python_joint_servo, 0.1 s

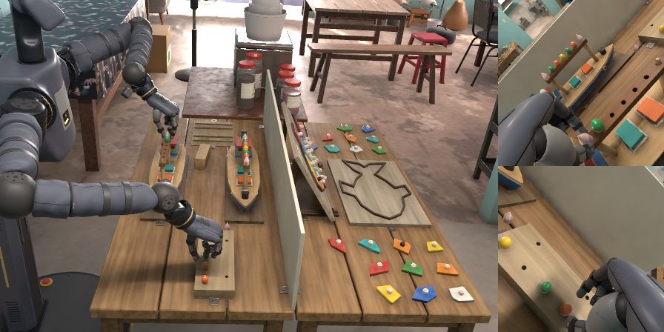R joints 80 82 -93 103 77 -42 15, 522 -428 80, 0 0 -100, 98 18 0, 16, tips 15 25 124, 16 68 126, 7 43 74, -10 40 66, -21 39 60. L joints 107 44 -105 139 55 -72 85, 418 84 173, 5 0 -100, -94 33 -5, 3, tips 17 -35 124, 16 -60 126, 7 -45 63, -10 -43 56, -22 -42 51. Torso joints 653. Camera 467 -1463 914, 13 87 -48, 99 -11 6
right.servo_j([1.397, 1.438, -1.621, 1.791, 1.336, -0.730, 0.266])
right.gripper.move(0.016)
right.move_thumb(0.015, 0.025, 0.124)
right.move_index(0.016, 0.068, 0.126)
right.move_middle(0.007, 0.043, 0.074)
right.move_ring(-0.010, 0.040, 0.066)
right.move_little(-0.021, 0.039, 0.060)
left.servo_j([1.865, 0.760, -1.834, 2.432, 0.954, -1.254, 1.478])
left.gripper.move(0.003)
left.move_thumb(0.017, -0.035, 0.124)
left.move_index(0.016, -0.060, 0.126)
left.move_middle(0.007, -0.045, 0.063)
left.move_ring(-0.010, -0.043, 0.056)
left.move_little(-0.022, -0.042, 0.051)
torso.move(0.653)

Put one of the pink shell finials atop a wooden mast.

right.servo_j([1.384, 1.432, -1.626, 1.785, 1.326, -0.713, 0.272])
right.gripper.move(0.015)
right.move_thumb(0.015, 0.026, 0.124)
right.move_middle(0.007, 0.043, 0.073)
left.servo_j([1.866, 0.759, -1.833, 2.431, 0.956, -1.254, 1.477])
left.gripper.move(0.000)
left.move_thumb(0.017, -0.039, 0.123)
left.move_index(0.017, -0.055, 0.124)
